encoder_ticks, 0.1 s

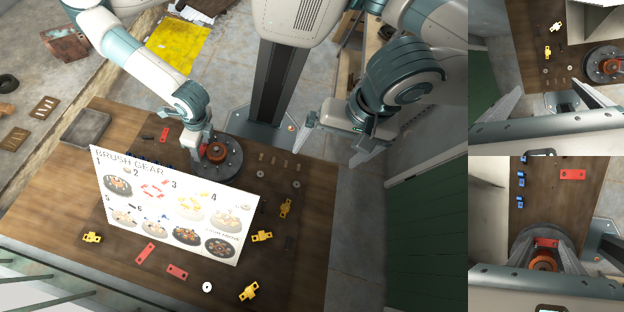R joints 93 39 -104 110 -93 77 -17, 564 -181 76, 0 0 -100, -100 2 0, 63. L joints 100 36 -84 104 -79 100 -110, 580 162 275, 0 0 -100, 0 -100 0, 128. Torso joints 729. Base. Camera 867 -1 746, -42 -9 -90, -28 96 3
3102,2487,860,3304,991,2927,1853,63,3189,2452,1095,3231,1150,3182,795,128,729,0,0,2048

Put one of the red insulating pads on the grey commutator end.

3102,2486,860,3302,992,2927,1852,73,3189,2452,1095,3230,1150,3182,795,128,729,0,0,2048
